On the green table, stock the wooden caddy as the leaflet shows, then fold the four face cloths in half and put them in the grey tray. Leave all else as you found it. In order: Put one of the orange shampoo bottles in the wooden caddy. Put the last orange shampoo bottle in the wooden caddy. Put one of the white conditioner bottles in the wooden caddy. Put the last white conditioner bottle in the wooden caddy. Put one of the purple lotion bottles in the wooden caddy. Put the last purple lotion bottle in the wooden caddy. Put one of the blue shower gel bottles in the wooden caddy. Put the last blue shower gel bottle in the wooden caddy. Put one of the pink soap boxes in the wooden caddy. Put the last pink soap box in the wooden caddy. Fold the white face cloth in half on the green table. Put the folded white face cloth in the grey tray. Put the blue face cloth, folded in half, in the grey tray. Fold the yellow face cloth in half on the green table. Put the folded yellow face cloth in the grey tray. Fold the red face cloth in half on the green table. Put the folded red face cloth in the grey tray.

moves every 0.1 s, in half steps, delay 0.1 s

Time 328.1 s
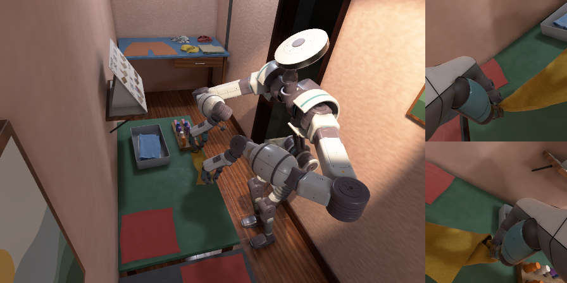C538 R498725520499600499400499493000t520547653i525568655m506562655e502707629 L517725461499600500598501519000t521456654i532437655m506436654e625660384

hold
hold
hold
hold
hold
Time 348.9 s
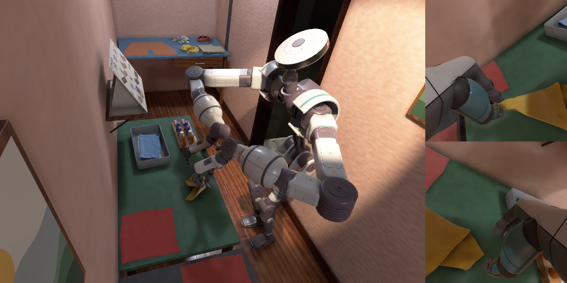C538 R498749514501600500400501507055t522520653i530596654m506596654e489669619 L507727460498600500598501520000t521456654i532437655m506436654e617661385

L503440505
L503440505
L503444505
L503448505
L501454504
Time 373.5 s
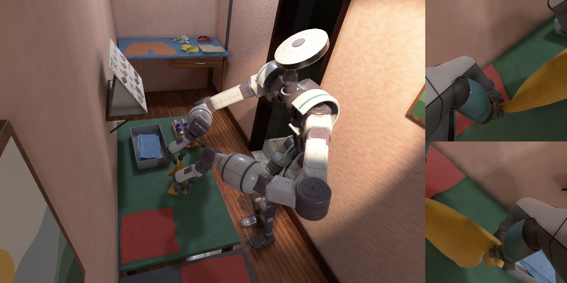C538 R471742510494599512404498472000t520547654i528566656m506565654e508721622 L486742458498600500598502520000t521456654i532437655m506436654e601668389

R550514514e512514511 L549514512
R542510513 L540510512
R532508511 L534510511
R525506507 L527508508e511496498
R518504504 L517504506
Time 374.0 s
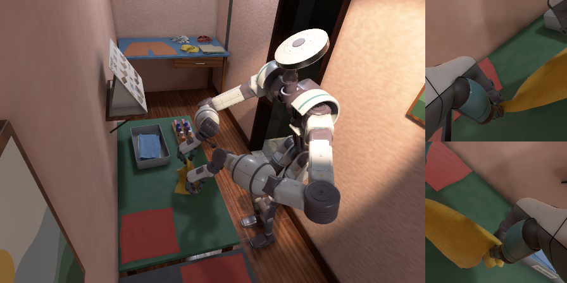C538 R484745514494599512404498472000t520547654i528566656m506565654e511725625 L499745461498600500598502520000t521456654i532437655m506436654e609669387

R510502502 L509502504
R504502501
hold
hold
hold
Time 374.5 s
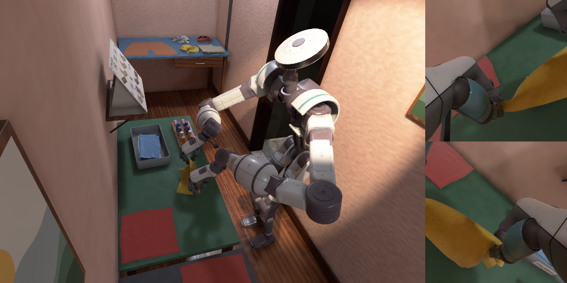C538 R487746514495599512404498472000t520547654i528566656m506565654e512725626 L502746462499600500598501520000t521456654i532437655m506436654e610669387

hold
hold
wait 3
R500504500 L500502500
R500508500 L500508500
R498514500 L498514500
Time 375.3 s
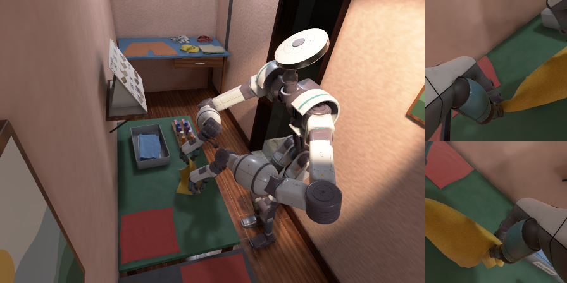C538 R487746514495599512404498472000t520547654i528566656m506565654e512726626 L502746462499600500598501520000t521456654i532437655m506436654e609669387

R498518500 L496520497
R498524500 L496522499
R498526500 L498524500
R498526500 L500526500
R500526500 L500526500
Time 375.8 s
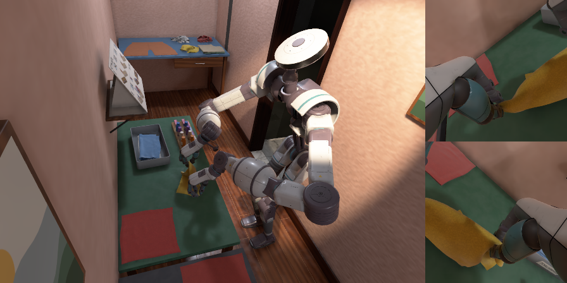C538 R486752514495599513404499472000t520547654i528566656m506565654e514728627 L501752462499600500598501520000t521456654i532437655m506436654e609672388

R500524500e503504505 L500524500
R500524500e503502505 L500524500
R500522500 L500522500
R502518500 L500518500
R502512500 L502512500
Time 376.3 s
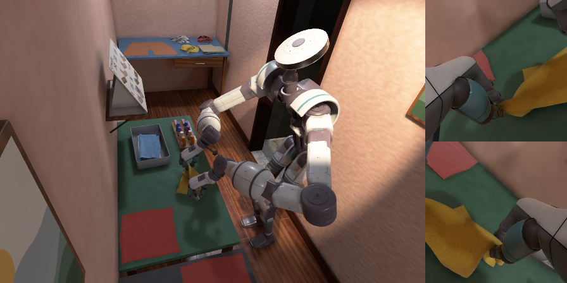C538 R486758514495599513404498472000t520547654i528566656m506565654e516730628 L501758462499600500598501520000t521456654i532437655m506436654e608675388

R502508500 L502506500
hold
L500502500
hold
hold
hold
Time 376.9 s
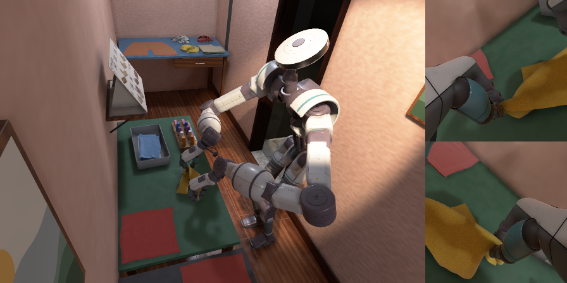C538 R486760514495599512404498472000t520547654i528566656m506565654e516730628 L501760462499600500598501520000t521456654i532437655m506436654e608675388

R504500503 L506500501
R509500504 L513498505
R519498506 L523498507e511494496
R527498508 L533500509e515494495
R535500509 L540502512e522498494
R541504510 L546504514e523502497
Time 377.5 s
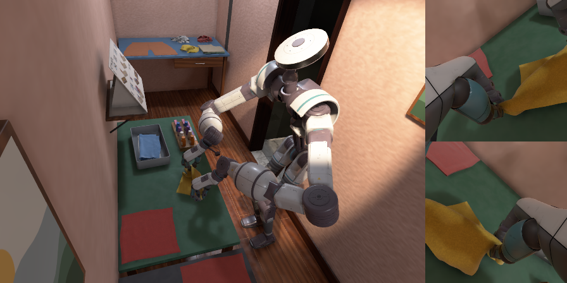C538 R490760515495599512404498472000t520547654i528566656m506565654e517731629 L506760463499600500598501520000t521456654i532437655m506436654e610675388

R543504511 L548506514e526502495
R543510511 L546512514e523506497
R537510510 L542514513e521506496
R533510509 L539516510
R527510508 L533514509
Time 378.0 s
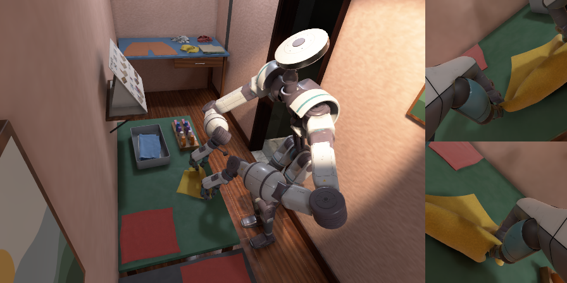C538 R501761518494599512404498472000t520547654i528566656m506565654e520734631 L518762467499600500598501520000t521456654i532437655m506436654e617676387

R520506504 L525510509
R514504503 L515510505
R508504502 L510508502
hold
R502502500
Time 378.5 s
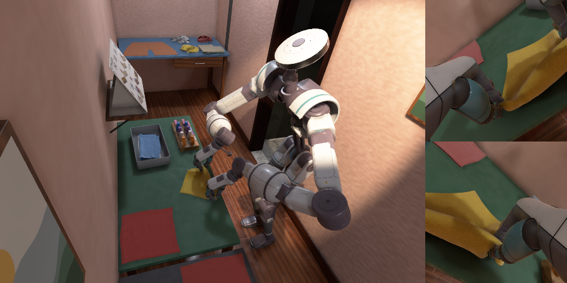C538 R506763519495599512404498472000t520547654i528566656m506565654e523736632 L524765469499600500598501520000t521456654i532437655m506436654e620677386

hold
R500500500
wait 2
Rt505534486i501477490
Rt504521492i501490496m500500498
Rt502494498i502513500m499517500
Rt501477500i502525499m500523500
Rt501473500i501523499m500519500
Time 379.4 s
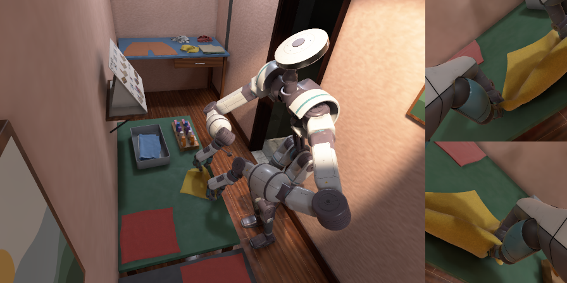C538 R506763519495599512404498472008t521545653i529572655m506575654e523736632 L524765469499600500598501520000t521456654i532437655m506436654e620677386

Ri500518499m500515500
Rt500493499i500507499
hold
hold
hold
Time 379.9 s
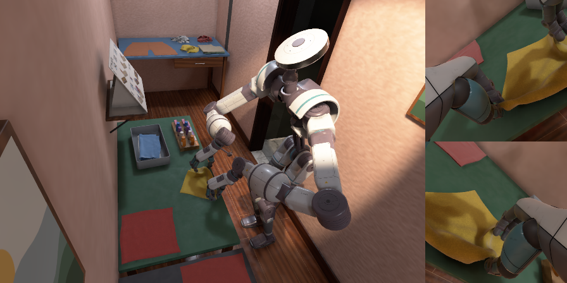C538 R506763519495599512404498472052t521522653i530594654m506595654e523736632 L524765469499600500598501520000t521456654i532437655m506436654e620677386

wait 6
R500498500
R500492500
R500480500e491490494
R500462500e484486490
R498446500e480482486
R495440493500494498500e477478485
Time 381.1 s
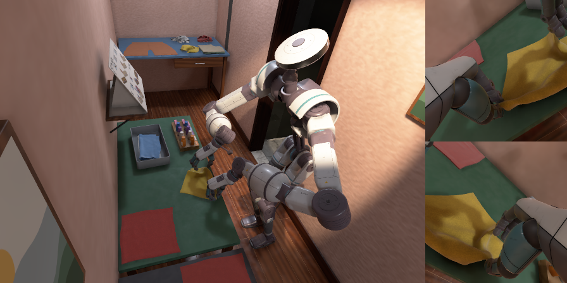C538 R506759519495599512404498472052t521522653i530594654m506595654e521734631 L524765469499600500598501520000t521456654i532437655m506436654e620677386

R489442485500486498500
R486468479499478496500
R484492476499474496500
R483504474497472495500
R483506474497472495500
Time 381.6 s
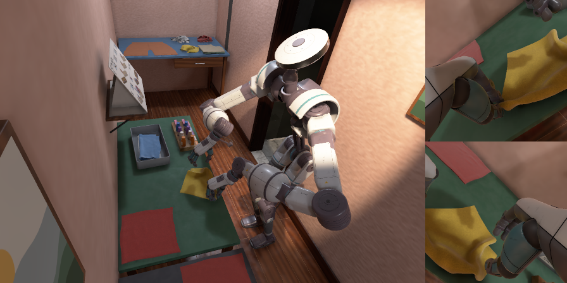C538 R503748515495599511409500458052t521522653i530594654m506595654e516729629 L524765469499600500598501520000t521456654i532437655m506436654e620677386

R483506474496470497500
R481508474496470497500e491482514
R481508472495472497500e489482512
R481508474495472495500
R481508474497472495500
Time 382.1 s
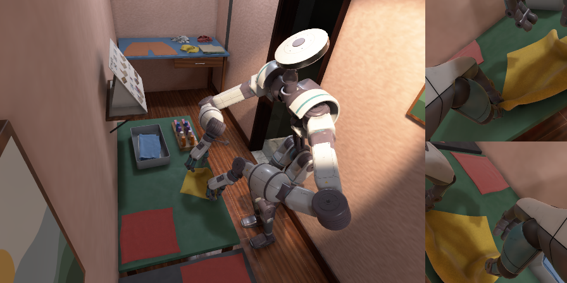C538 R499750507496600509424502435052t521522653i530594654m506595654e513724632 L524765469499600500598501520000t521456654i532437655m506436654e620677386

R481506474496472497500
R483506472495472495500
R481508474495470495500
R481508474496470497500
R481508474496472497500
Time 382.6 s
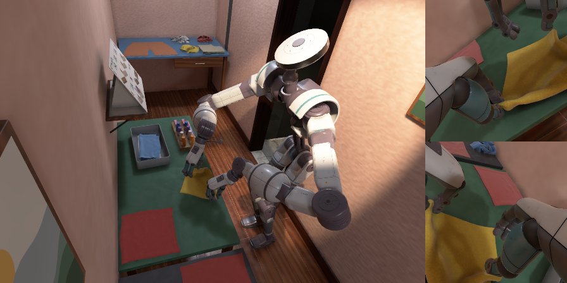C538 R494751500498600506444503417052t521522653i530594654m506595654e511721631 L524765469499600500598501520000t521456654i532437655m506436654e620677386

R481506472497472495500
R481508474497472495500
R481510472497472495500
R481516472497474495500
R482528470496480497500
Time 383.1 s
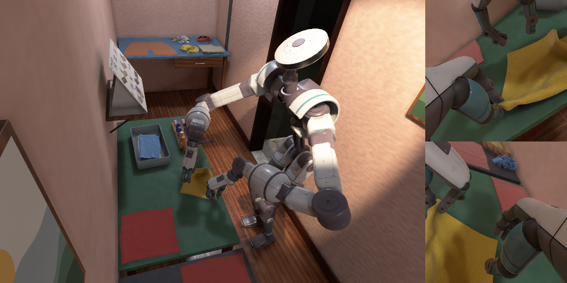C538 R489753492500600504469504405052t521522653i530594654m506595654e507718627 L524765469499600500598501520000t521456654i532437655m506436654e620677386

R483538472498488498500e499504477
R486538477498494500500e500506480
R490530482
R494522491
R497512495
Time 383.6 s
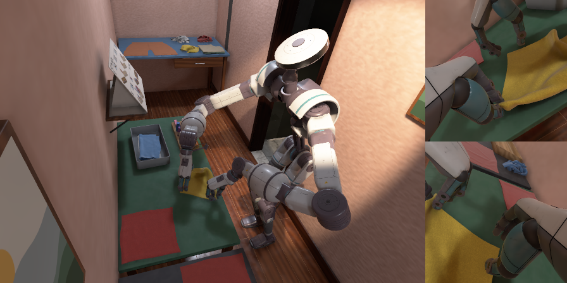C538 R485762485501600503479503402052t521522653i530594654m506595654e507719621 L524765469499600500598501520000t521456654i532437655m506436654e620677386

R500506498
hold
hold
hold
R500504500
R500508500
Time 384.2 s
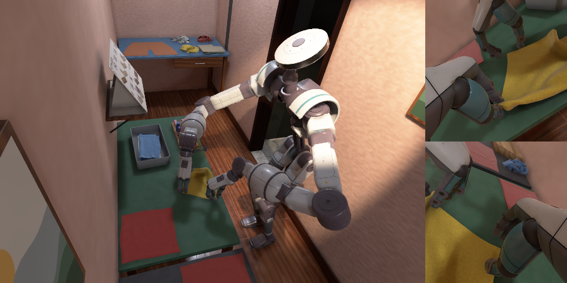C538 R485764485501600502479502402052t521522653i530594654m506595654e507720621 L524765469499600500598501520000t521456654i532437655m506436654e620677386

R500516500
R500520500
R500522500
R500520500
R500518500
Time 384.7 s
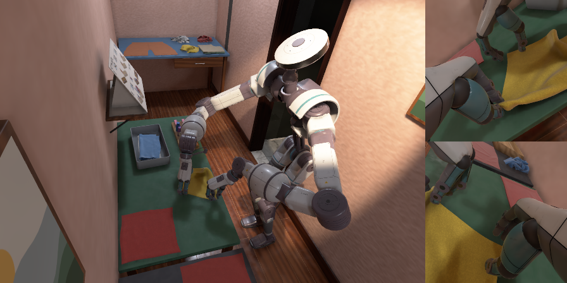C538 R485768485501600502479502402052t521522653i530594654m506595654e509722621 L524765469499600500598501520000t521456654i532437655m506436654e620677386

R500514500
R500508498
R500506500
R500504500
Ri500500501
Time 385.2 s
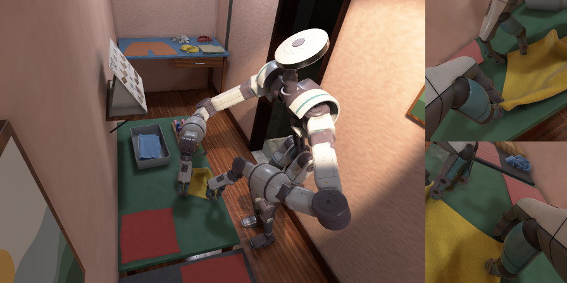C538 R485771485501600502479502402053t521521653i530594654m506595654e509723621 L524765469499600500598501520000t521456654i532437655m506436654e620677386

Rt500501501 L500500500
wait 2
Rt501501500
Rt501503500i500497500m500499501
Rt500506500i500494500m500496501
Rm500495500
Rt500502500i500494500m500494500
Rt500501499i500494499m500494499
Ri500493500m500494500
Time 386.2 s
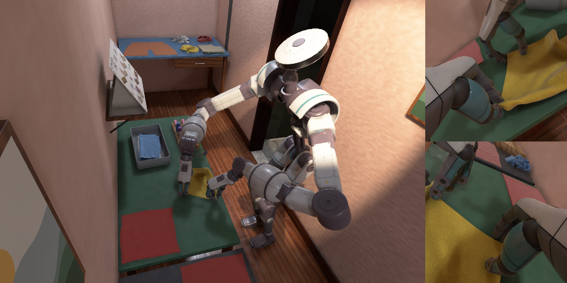C538 R485771485501600502479503402045t521523654i530588655m506589655e509723620 L524765469499600500598501520000t521456654i532437655m506436654e620677386

Ri500494500m500495500
Ri500495500m500495500
Ri500493500m500495500
Rm500495500
Ri500493499m500495500
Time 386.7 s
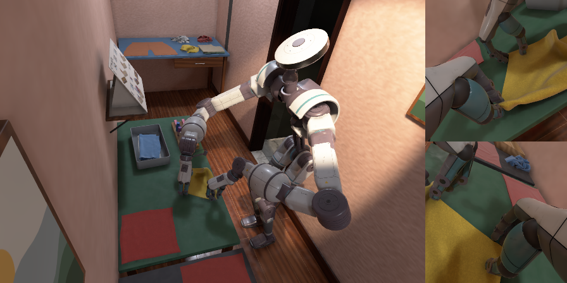C538 R485771484501600502479502402038t521522653i530581655m506581655e509723620 L524765469499600500598501520000t521456654i532437655m506436654e620677386

Ri500491499m500495500
Rm500495500
Ri500494500m500495500
Ri500494500m500494500
Ri500493499m500494499
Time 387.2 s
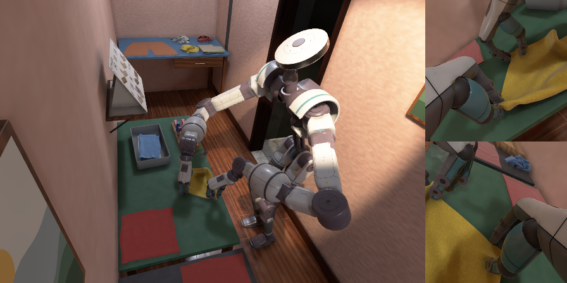C538 R485771485501600502479502402029t521523653i530573655m506573655e509723621 L524765469499600500598501520000t521456654i532437655m506436654e620677386

Ri500491499m500494500
Ri500492499m500495500
Ri500493499m500495500
Rm500494500
Rt501515498i500493497m500497498
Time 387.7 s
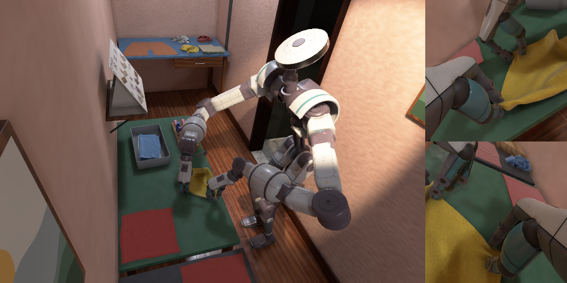C538 R485771485501600502479502402019t521524653i530563655m506564655e509723621 L524765469499600500598501520000t521456654i532437655m506436654e620677386

Rt502527495i499486494m501494496
Rt503535491i499482492m501492495
Rm501492497
Rt503527492m500493498
Rt503528492
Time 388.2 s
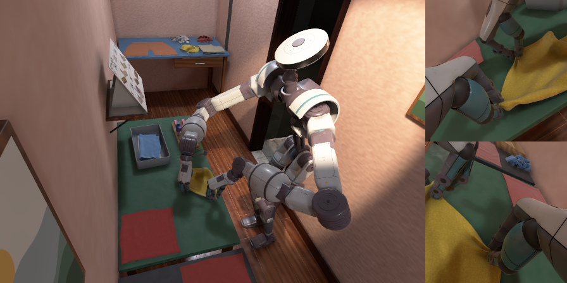C538 R485771485501600502479503402000t521535652i528556652m507557652e509723621 L524765469499600500598501520000t521456654i532437655m506436654e620677386

Rt503529491
hold
hold
R498498500 L500498500
R498492500 L498492500
R500478500t504529491 L496484501
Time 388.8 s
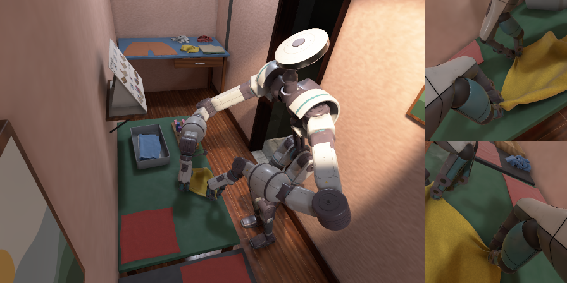C538 R485771485501600503479503402000t521536652i528556653m506556652e509723621 L524765469499600500598501520000t521456654i532437655m506436654e620677386

R502464500 L495476503500502500500
R503450507500502500500 L495468503500506500500
R503444513500508500500 L495460503500508500500
R504440521500514500500e490478520 L493454507500512500500e503472496
R505446526500516500500t504529490e493480525 L493454507500516500500
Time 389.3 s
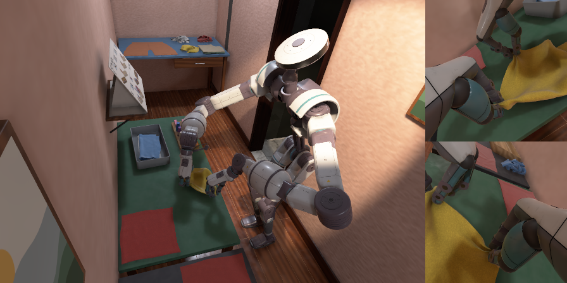C538 R485760486501600502477502403000t521537653i528557653m506556653e508720622 L523757469499600500599501516000t521456654i532437655m506436654e621674386

R502466519500512500500 L495470505
L498490502500504500500
R500500500
hold
hold
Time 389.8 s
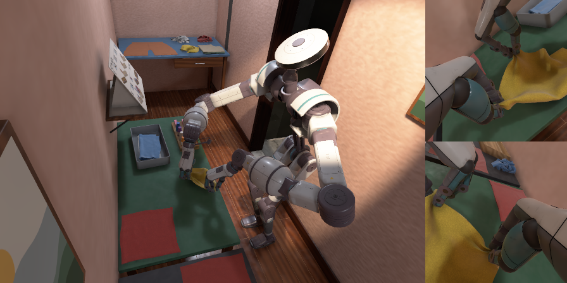C538 R486753490501600502468502405000t520537653i528557653m506556653e507717625 L522751470498600500600502509000t521456654i532437655m506437654e621670385

hold
R503476515500508500500 L497478504500508500500
R506452530498518500500 L493458507500516500500
R507440536498524500500 L490446508500520500500
R509446537500524500500 L492448511500520498500
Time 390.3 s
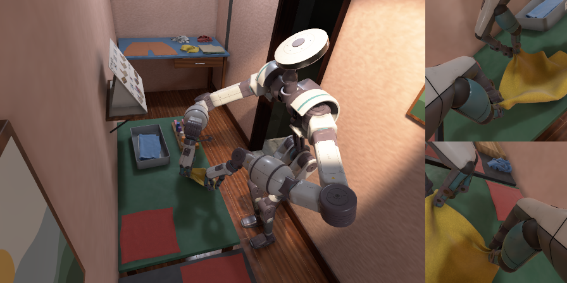C538 R487747493501600501462501407000t520537653i528557653m506557653e507716628 L521746471498600500600502503000t521456654i532437655m506437654e622668385

R509446537500524500500 L490448510500520498500
R509446537500524500500 L489450512500520500500
R511448537500524500500 L489450514500520500500e494474499
R513448537502524500500 L490450516500520500500
R515452538502524500500 L492450519500520498500
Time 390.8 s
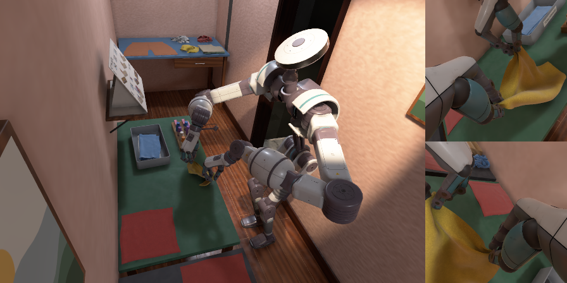C538 R489732503501600499442500418000t519538653i528557653m505557653e506713635 L518732474498600500599502484000t522456654i532437655m506437654e622662384

R515452538502524500500e493478515 L492452519500520498500
R517454538502524500500e491478512 L490450520500518500500
R517454538502524500500e492480509 L489452522500518500500
R519456539502524498500 L491456523500518498500
R517454538502524498500 L492454521502518500500
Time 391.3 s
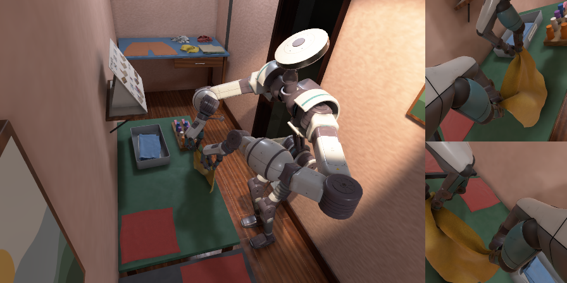C538 R494720513500600499425499434000t519538653i528557653m505557653e505708639 L516719480498600500594501467000t522456654i532437655m506437654e618657385

R515460536502522498500 L494462517502514500500
R514464531502520500500 L495466515500512498500
R511470525502516500500 L495472513500510498500
R508476520502512498500e487468505 L494480511500508500500
R505484513502508498500e484460509 L497488505500506500500
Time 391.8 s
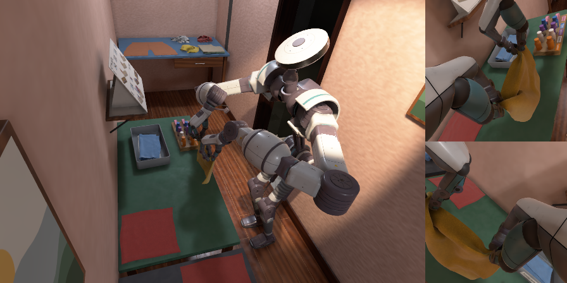C538 R498708523500600499413500450000t518538652i528556653m505558653e503702640 L514708485499600500589501454000t522456654i532436655m506438653e613653386

R504490509502504500500e488466508 L499492504500504500500e498490502
Re493482503
hold
R500500500500502498500
hold
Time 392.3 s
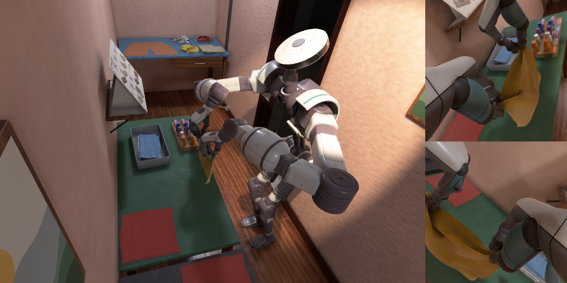C538 R499707525500600500412500453000t518538652i528556653m505558653e501698642 L514707486499600500588501452000t522456654i532436655m506438653e613652386

R498500500500500500500
hold
hold
hold
hold
